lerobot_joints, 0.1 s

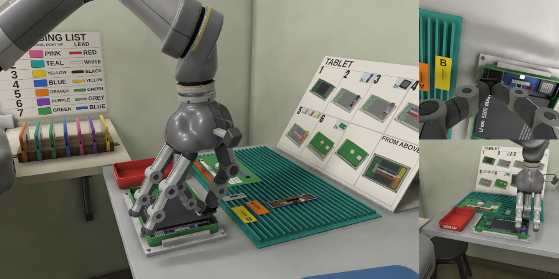R joints -10 50 -77 109 36 80 70, 434 -361 866, 8 0 -100, -100 5 -8, 2, tips 0 -12 175, 30 115 165, 0 13 178, -30 116 164. Torso joints 638. Camera 146 -830 1152, 51 81 -31, 85 -53 0
{"j1.pos": -9.7, "j2.pos": 50.2, "j3.pos": -77.4, "j4.pos": 109.2, "j5.pos": 35.8, "j6.pos": 80.5, "j7.pos": 70.1, "grip.pos": 1, "thumb_x.pos": 0.0, "thumb_y.pos": -12.0, "thumb_z.pos": 175.3, "index_x.pos": 30.3, "index_y.pos": 115.4, "index_z.pos": 164.7, "middle_x.pos": 0.0, "middle_y.pos": 13.2, "middle_z.pos": 177.6, "ring_x.pos": -30.3, "ring_y.pos": 115.6, "ring_z.pos": 164.4, "t1.pos": 637.8}

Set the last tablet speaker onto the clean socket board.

{"j1.pos": -10.0, "j2.pos": 52.1, "j3.pos": -78.6, "j4.pos": 110.2, "j5.pos": 37.1, "j6.pos": 80.6, "j7.pos": 73.9, "grip.pos": 0, "thumb_x.pos": 0.0, "thumb_y.pos": -10.9, "thumb_z.pos": 174.9, "index_x.pos": 30.3, "index_y.pos": 116.0, "index_z.pos": 164.0, "middle_x.pos": 0.0, "middle_y.pos": 12.2, "middle_z.pos": 177.3, "ring_x.pos": -30.3, "ring_y.pos": 116.1, "ring_z.pos": 163.8, "t1.pos": 636.9}
